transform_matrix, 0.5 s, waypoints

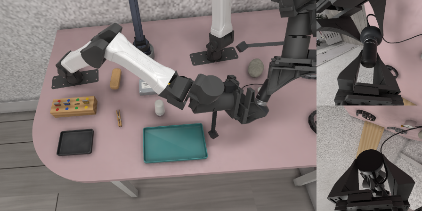R 404 304 137, -2 99 -15, -87 -9 -49, 64. L 373 338 188, 66 -17 -73, -61 44 -65, 33. Camera 668 12 710, -50 2 -87, 15 99 -7
right matrix: 0.498 -0.867 -0.022 0.404 -0.117 -0.092 0.989 0.304 -0.859 -0.490 -0.147 0.137; gripper: 0.064
left matrix: -0.438 -0.612 0.659 0.373 -0.879 0.444 -0.172 0.338 -0.187 -0.655 -0.732 0.188; gripper: 0.033

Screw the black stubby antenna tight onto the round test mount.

right matrix: 0.486 -0.874 -0.020 0.403 -0.119 -0.089 0.989 0.304 -0.866 -0.478 -0.147 0.136; gripper: 0.059
left matrix: -0.610 -0.357 0.707 0.373 -0.682 0.691 -0.239 0.338 -0.403 -0.628 -0.666 0.188; gripper: 0.030
